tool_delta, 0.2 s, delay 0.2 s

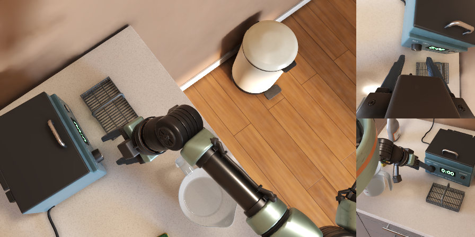R -141 719 108, -58 81 -2, -51 -34 79, 50. Camera 824, 0 97 24, 100 0 0

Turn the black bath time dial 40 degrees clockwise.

R502501511500500500500
